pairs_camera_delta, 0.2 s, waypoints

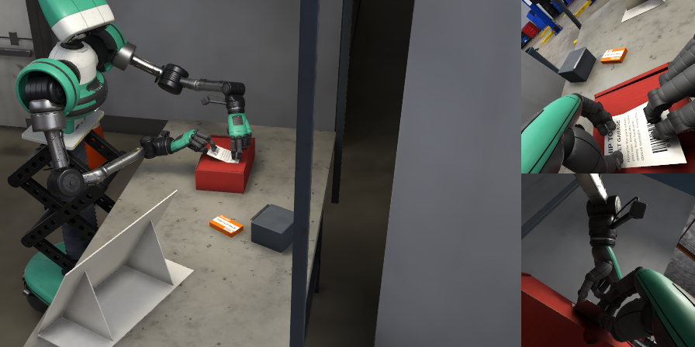R -169 -84 2424, 88 46 12, 46 -73 -51, 0, tips 15 39 124, 24 54 126, 7 53 125, -10 42 60, -21 41 54. L -88 -70 2420, 0 86 51, -18 -51 84, 29, tips 16 -23 123, 24 -67 124, 6 -67 124, -10 -40 63, -21 -39 57. Base. Camera 2071, 0 -85 -52

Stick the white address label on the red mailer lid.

R: position x=+2 y=+1 z=+0 rotation rx=+0.1 ry=-0.1 rz=+0.1 grip=+3 thumb thumb_x=+1 thumb_y=-2 thumb_z=+0 index index_x=+0 index_y=+3 index_z=+0 middle middle_x=+0 middle_y=+3 middle_z=+0 ring ring_x=+0 ring_y=+0 ring_z=-1 little little_x=+0 little_y=+0 little_z=-1 | L: position x=+0 y=+13 z=+7 rotation rx=-0.4 ry=-0.1 rz=+0.1 grip=-14 thumb thumb_x=+0 thumb_y=-5 thumb_z=+0 index index_x=+0 index_y=-2 index_z=+1 middle middle_x=+0 middle_y=-2 middle_z=+0 ring ring_x=+0 ring_y=+0 ring_z=-2 little little_x=+1 little_y=-1 little_z=-2 | base forward=+0 left=+0 turn_left=+0.0
